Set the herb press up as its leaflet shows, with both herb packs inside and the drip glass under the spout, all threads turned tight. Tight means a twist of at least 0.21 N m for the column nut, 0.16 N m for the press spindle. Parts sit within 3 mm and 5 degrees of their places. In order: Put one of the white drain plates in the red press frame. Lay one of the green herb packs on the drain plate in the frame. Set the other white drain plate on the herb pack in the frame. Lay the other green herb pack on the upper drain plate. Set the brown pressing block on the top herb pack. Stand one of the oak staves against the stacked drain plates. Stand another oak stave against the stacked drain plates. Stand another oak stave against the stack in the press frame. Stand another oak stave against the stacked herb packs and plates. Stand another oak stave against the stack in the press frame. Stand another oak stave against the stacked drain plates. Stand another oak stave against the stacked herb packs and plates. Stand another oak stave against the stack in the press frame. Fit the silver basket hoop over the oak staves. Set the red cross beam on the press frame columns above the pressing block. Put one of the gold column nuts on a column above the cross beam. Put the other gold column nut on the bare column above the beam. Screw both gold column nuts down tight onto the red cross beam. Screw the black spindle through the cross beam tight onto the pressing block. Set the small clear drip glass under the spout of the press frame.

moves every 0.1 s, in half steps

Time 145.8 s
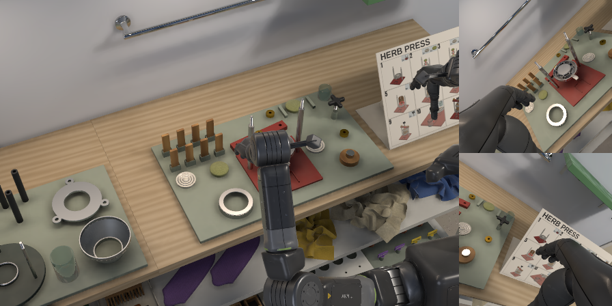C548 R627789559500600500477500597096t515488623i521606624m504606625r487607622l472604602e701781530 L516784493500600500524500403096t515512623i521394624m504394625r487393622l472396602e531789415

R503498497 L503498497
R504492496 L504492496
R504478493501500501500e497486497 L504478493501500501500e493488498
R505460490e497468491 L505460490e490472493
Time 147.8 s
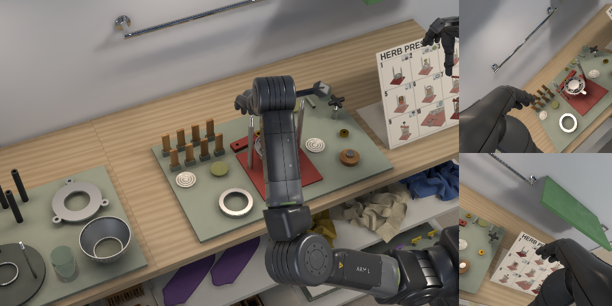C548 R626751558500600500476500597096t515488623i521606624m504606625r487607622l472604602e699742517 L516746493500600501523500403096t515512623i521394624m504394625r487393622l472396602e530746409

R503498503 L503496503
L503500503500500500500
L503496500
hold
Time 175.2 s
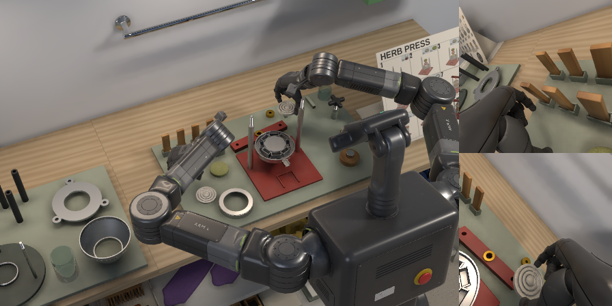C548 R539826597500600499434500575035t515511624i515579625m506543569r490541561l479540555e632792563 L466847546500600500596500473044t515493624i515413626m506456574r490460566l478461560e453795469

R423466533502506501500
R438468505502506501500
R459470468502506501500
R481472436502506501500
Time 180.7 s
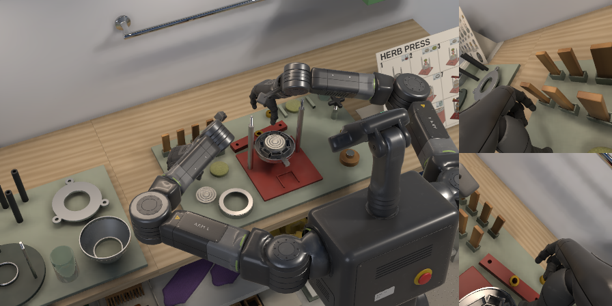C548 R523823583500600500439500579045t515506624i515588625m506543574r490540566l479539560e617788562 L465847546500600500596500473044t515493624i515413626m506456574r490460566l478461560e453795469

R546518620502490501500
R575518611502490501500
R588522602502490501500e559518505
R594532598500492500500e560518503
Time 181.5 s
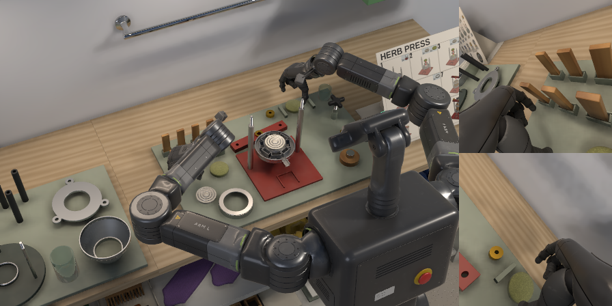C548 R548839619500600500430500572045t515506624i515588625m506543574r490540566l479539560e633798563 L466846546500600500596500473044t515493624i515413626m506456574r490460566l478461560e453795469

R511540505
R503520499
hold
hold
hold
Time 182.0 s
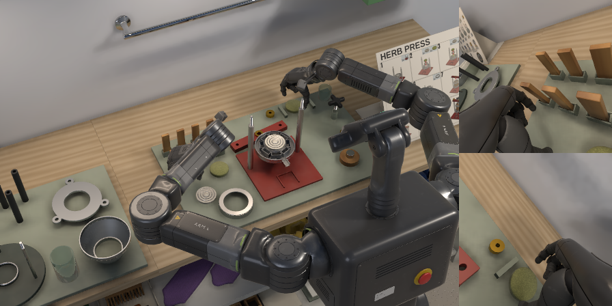C548 R549845621500600501429499571045t515506624i515588625m506543574r490540566l479539560e634801562 L466846546500600500596500473044t515493624i515413626m506456574r490460566l478461560e453795469

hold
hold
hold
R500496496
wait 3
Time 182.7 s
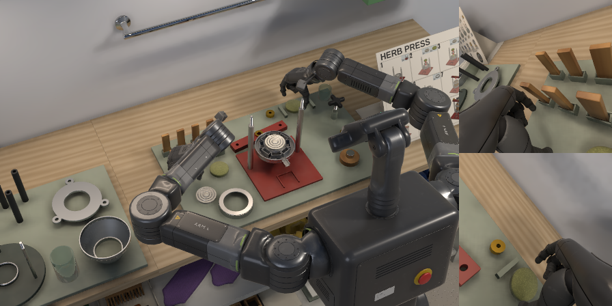C548 R549844620500600501429499571045t515506624i515588625m506543574r490540566l479539560e634801562 L466847546500600500596500473044t515493624i515413626m506456574r490460566l478461560e453795469

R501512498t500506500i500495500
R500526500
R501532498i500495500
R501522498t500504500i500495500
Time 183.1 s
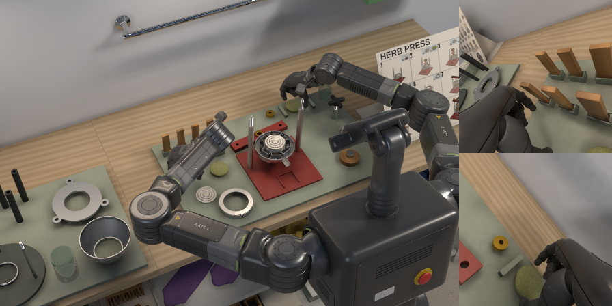C548 R549849620500600500429500571037t515511624i515583625m506543574r490540566l479539560e633803562 L466847546500600500596500473044t515493624i515413626m506456574r490460566l478461560e453795469

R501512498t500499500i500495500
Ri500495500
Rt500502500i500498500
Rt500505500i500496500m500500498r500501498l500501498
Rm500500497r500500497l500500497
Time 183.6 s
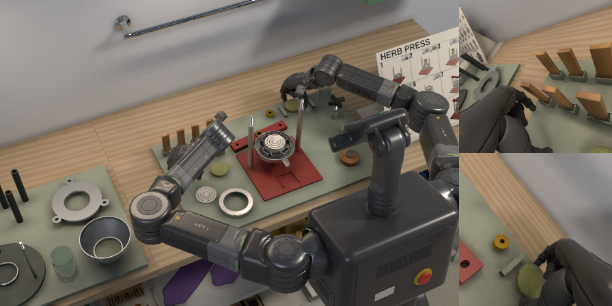C548 R548850620500600501429499571036t515511624i515580625m506543574r490540566l479539560e633804562 L466847546500600500596500473044t515493624i515413626m506456574r490460566l478461560e453795469

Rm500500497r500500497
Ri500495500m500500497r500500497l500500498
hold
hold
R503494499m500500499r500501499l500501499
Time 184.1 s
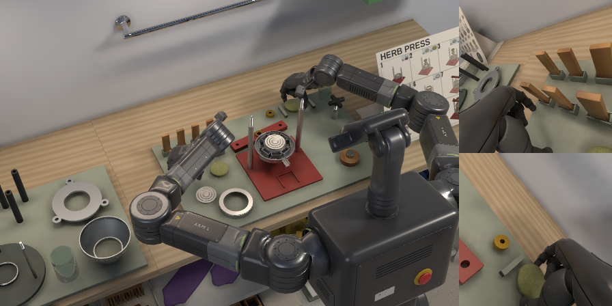C548 R548850620500600501429499571035t515512624i515580626m506543569r490540562l479539556e633804562 L466847546500600500596500473044t515493624i515413626m506456574r490460566l478461560e453795469

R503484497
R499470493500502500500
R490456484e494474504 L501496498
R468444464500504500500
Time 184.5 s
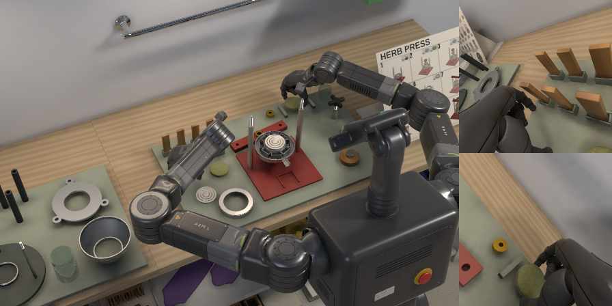C548 R548846619500600500430499571034t515512624i515579626m506543569r490541561l478540555e633802562 L466846546500600500596500473044t515493624i515413626m506456574r490460566l478461560e453795469

R446436440500506500500
R427440423500506500500
R423446414500508500500
R422452410500508500500e444472498
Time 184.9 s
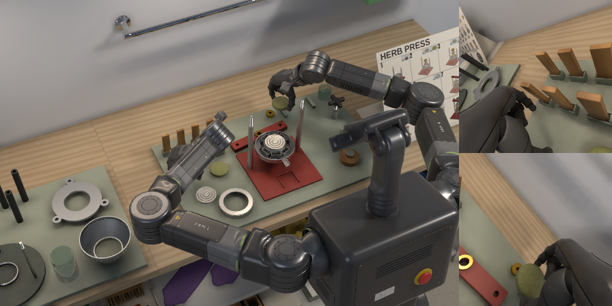C548 R535835606500600501433499574034t515512624i515579626m506543569r490541561l478540555e627796563 L466846546500600500596500473044t515493624i515413626m506456574r490460566l478461560e453795469

R427454405500510500500e443470496
R439454397500510500500e447470496
R456454390500510500500e459474494
R490458388500508500500e484476497
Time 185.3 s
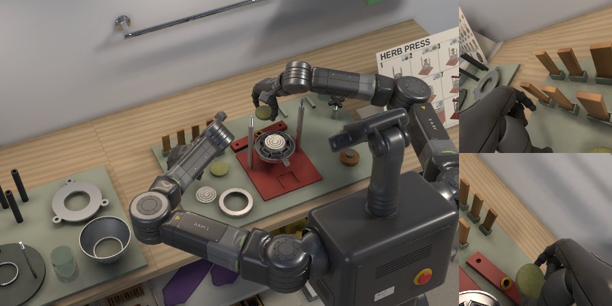C548 R523826587500600501438499579034t515512624i515579626m506543569r490541561l478540555e617791562 L465847546500600500596500473044t515493624i515413626m506456574r490460566l478461560e453795469

R517462389500508500500e504478500
R542482398498506499500e521490503
R545500415498506499500e523500504
R536520444
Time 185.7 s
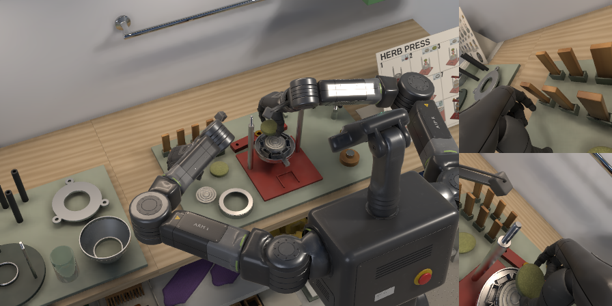C548 R528822567499600501442499582034t515512624i515579626m506543569r490541561l478540555e620788562 L466846546500600500596500473044t515493624i515413626m506456574r490460566l478461560e453795469

R520532470
R509526489
R504512495
hold
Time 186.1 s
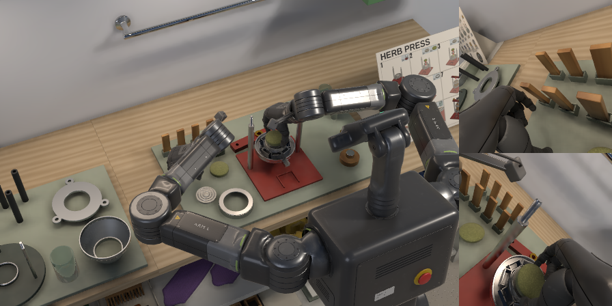C548 R530827563500600501443499582034t515512624i515579626m506543569r490541561l478540555e621790562 L465847546500600500596500473044t515493624i515413626m506456574r490460566l478461560e453795469

R503498499
hold
Rt500505500i501495499
hold
R504498502
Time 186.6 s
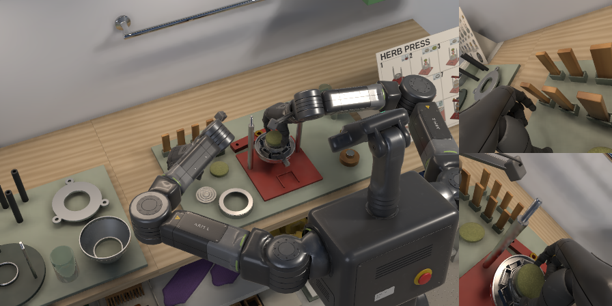C548 R530827563500600500443500582034t515512624i515579625m506543569r490541561l478540555e621790562 L466846546500600500596500473044t515493624i515413626m506456574r490460566l478461560e453795469

hold
hold
hold
R503502499
R503508499
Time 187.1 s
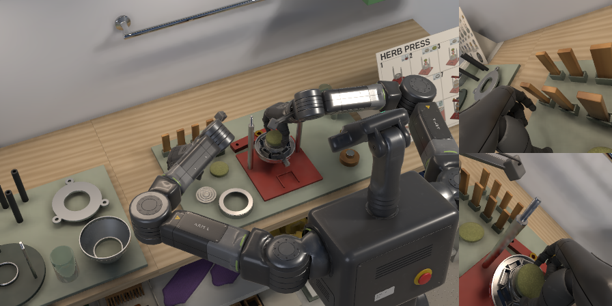C548 R530827564500600500443500582034t515512624i515579625m506543569r490541561l478540555e621791562 L466846546500600500596500473044t515493624i515413626m506456574r490460566l478461560e453795469

R503510499
R503508499
hold
hold
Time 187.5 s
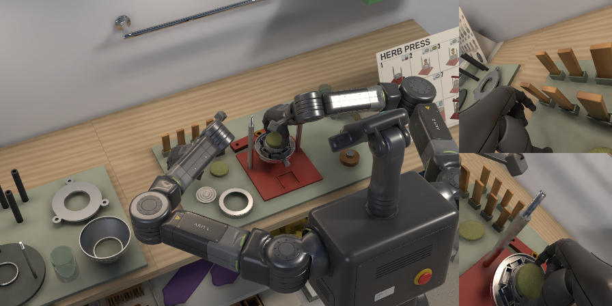C548 R530829564500600501443499582034t515512624i515579625m506543569r490541561l478540555e621792563 L466846546500600500596500473044t515493624i515413626m506456574r490460566l478461560e453795469

R503500499500502500500
hold
hold
hold
Rt500503500i500498500 L514492489500520500500
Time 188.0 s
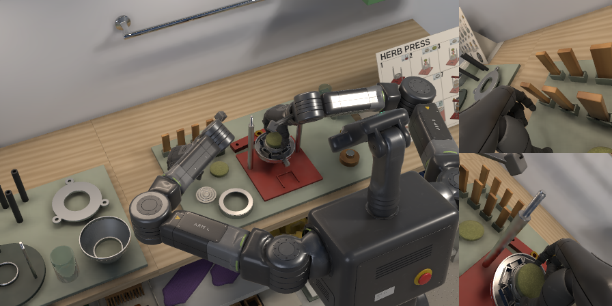C548 R530829564500600500443500582034t515512624i515579625m506543569r490541561l478540555e621792562 L466846546500600500596500473044t515493624i515413626m506456574r490460566l478461560e453795469

Rt500499500i500499500 L526486477500540500500
Ri500501500 L531482470502556501500
Rt500498500i500502500 L533484471502564501500
Rt500498500i500503500 L532486473500568500500e480490434
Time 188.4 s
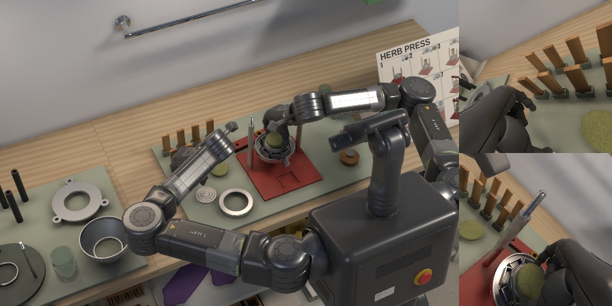C548 R530829564500600500443500582036t515511624i515581625m506543569r490541561l478540555e621792562 L471844541500600501582501443044t515493624i515413626m506456574r490460566l478461560e450794459

Rt500497500i500503500 L530488472500568500500e482488433
R503496499t500497500i500505500m500500502r500500502l500500501 L530488472500568500500
R503490499m500500504l500500502 L530492472500568500500
R503468499m500500504 L532498473500568500500
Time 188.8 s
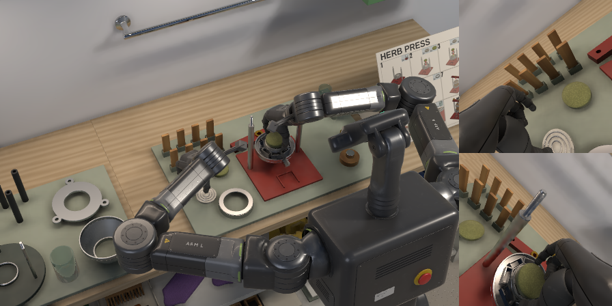C548 R530829564500600500443500582041t515508624i515585625m506543571r490541562l478540556e621792563 L476843536499600500548501412044t515493624i515413626m506456574r490460566l478461560e447793446

R506450492500498500500m500500503r500500502l500500502 L532506473500566500500
R519444467502494501500 L525516479500556500500
R536458435500490500500m500500501r500500502e520472500 L516524485500542500500
R556482407500488500500 L508520493501522498500
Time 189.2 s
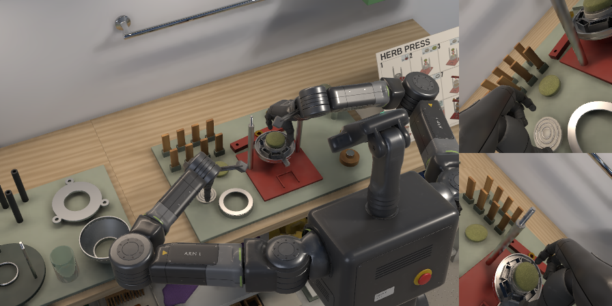C548 R533820558500600501440499580042t515507624i515586625m506543574r490541564l478540558e623787563 L481846532499600500512500401044t515493624i515413626m506456574r490460566l478461560e446794438

R569504393500486500500r500499501l501499501
R585524409498484499500r500499501
R600532444498482499500
R614538497498480499500
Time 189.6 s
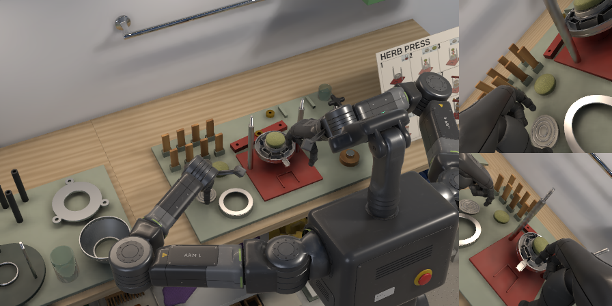C548 R549823541499600501433499574043t515507624i515586625m506543574r490540566l479539559e633789563 L481847532500600501509501400044t515493624i515413626m506456574r490460566l478461560e446794437

R621542538498480499500e674534470
R619542567498480499500e684530448
R613540580498482499500e673522429 L503498499
R604540585498482499500e648516420
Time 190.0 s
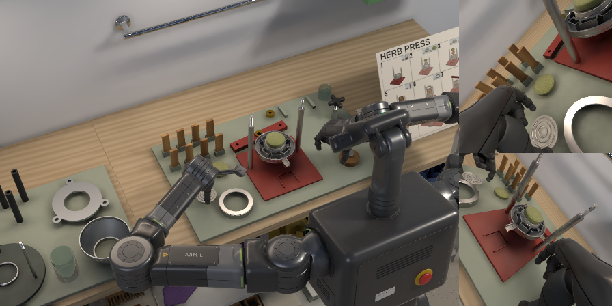C548 R571831552500600500423500564043t515507624i515586625m506543574r490540566l479539559e667795554 L481847532500600501509501400044t515493624i515413626m506456574r490460566l478461560e446794437

R595542581500486500500
R570542558500490500500
R543536535500494500500
R518522515
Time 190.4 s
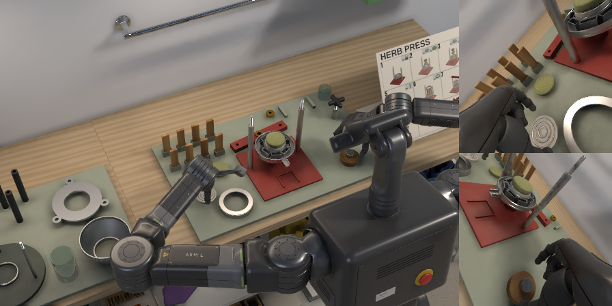C548 R585840564500600499419500558043t515507624i515586625m506543574r490540566l479539559e684797542 L481847532500600501509501400044t515493624i515413626m506456574r490460566l478461560e446794437

hold
hold
hold
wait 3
R499496497
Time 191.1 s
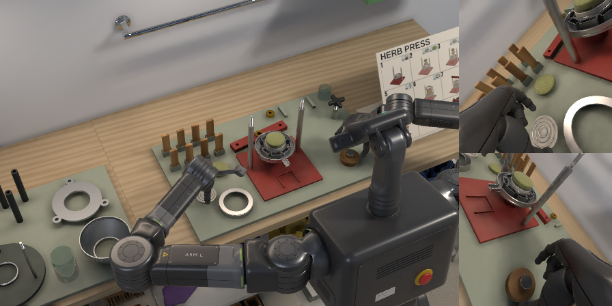C548 R586841565500600499418500558043t515507624i515586625m506543574r490540566l479539559e684797541 L481847532500600501509501400044t515493624i515413626m506456574r490460566l478461560e446794437

hold
hold
hold
Rt501502500i500496500 L498508495
Rt501508500i500491500 L495520491499502502500
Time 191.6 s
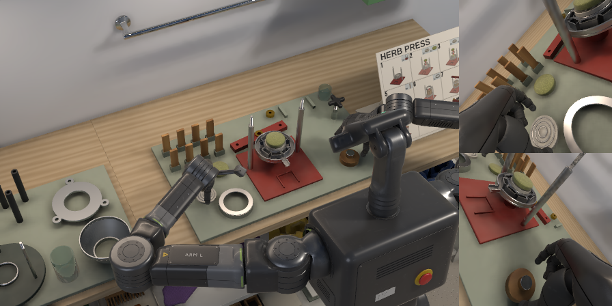C548 R586841565500600500418500558042t515507624i515585625m506543574r490540566l479539559e684797542 L481847532500600501509501400044t515493624i515413626m506456574r490460566l478461560e446794437

Rt500511500i500487500 L497524492
Rt500511500i500493500 L497516497
Rt500508500i500495500 L501508498
Rt500502500
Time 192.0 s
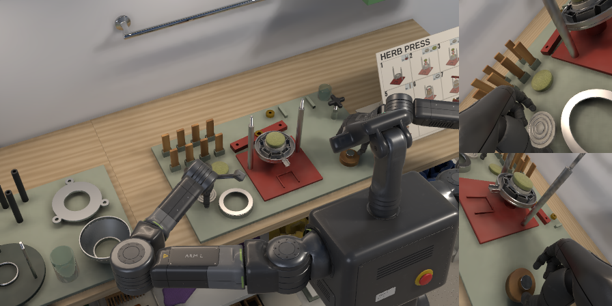C548 R586840564500600500418500558024t515519624i515575625m506543574r490540566l479539559e684797542 L481850531499600501508501400044t515494624i515414626m506456574r490460566l478461560e446795437

Rt500502500
Rt500502500i500496500m500500499r500500499 L499508497t500499500
Rt500501500i500499500m500500501r499500500
Rt500504500i500497500m500501500 Lt500495500i500504500
Rt499500500i500501500m500500501r500500501
Rt500499500
hold
Rt500499500
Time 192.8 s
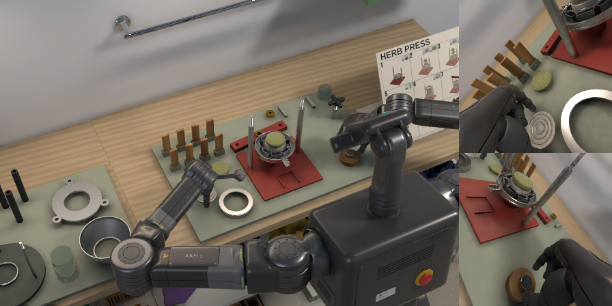C548 R586841564500600500419500558022t515521624i515572625m506543574r490540566l479539559e684797542 L481850531499600501508501400044t515494624i515414625m506456574r490460566l479461560e446795437

Lt500499500i500499500
Lt500495500i500504500m500500499r500500499l501500499
Lm500500497r500500497l501500498
Ll501500497
Lt500494500m500500497r500500497
Lm500500497r500499497l500500498
hold
